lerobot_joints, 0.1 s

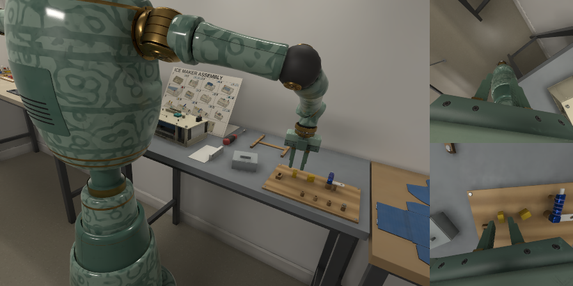R joints 66 81 -93 84 108 -71 15, 361 -557 916, -1 0 -100, 16 -99 0, 28. L joints 97 98 -111 138 104 -94 107, 254 387 1023, 0 0 -100, 61 -79 0, 38. Torso joints 427. Base. Camera -461 -666 1332, 80 43 -42, 50 -86 7
{"right_j1.pos": 66.2, "right_j2.pos": 80.6, "right_j3.pos": -92.9, "right_j4.pos": 84.2, "right_j5.pos": 108.0, "right_j6.pos": -71.0, "right_j7.pos": 14.8, "right_grip.pos": 25, "left_j1.pos": 96.6, "left_j2.pos": 98.0, "left_j3.pos": -111.2, "left_j4.pos": 138.4, "left_j5.pos": 104.1, "left_j6.pos": -93.6, "left_j7.pos": 107.5, "left_grip.pos": 35, "t1.pos": 427.1, "forward.pos": 0.0, "left.pos": 0.0, "turn_left.pos": 0.0}

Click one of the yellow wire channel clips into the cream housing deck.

{"right_j1.pos": 65.8, "right_j2.pos": 80.3, "right_j3.pos": -93.0, "right_j4.pos": 83.8, "right_j5.pos": 107.6, "right_j6.pos": -70.2, "right_j7.pos": 14.6, "right_grip.pos": 25, "left_j1.pos": 96.6, "left_j2.pos": 97.9, "left_j3.pos": -111.2, "left_j4.pos": 138.4, "left_j5.pos": 104.1, "left_j6.pos": -93.7, "left_j7.pos": 107.5, "left_grip.pos": 35, "t1.pos": 427.1, "forward.pos": 0.0, "left.pos": 0.0, "turn_left.pos": 0.0}
